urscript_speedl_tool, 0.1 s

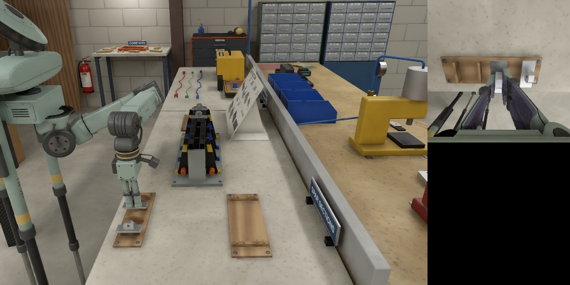R -245 562 829, 0 100 0, 1 0 -100, 11. Base. Camera 643, 0 41 91, 100 1 0

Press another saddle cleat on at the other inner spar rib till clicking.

speedl(in_tool([0.086, -0.181, -0.105, 0.00, 0.00, 0.00]), a=5)
rq_move(255)
set_base([0.000, 0.000, 0.00])
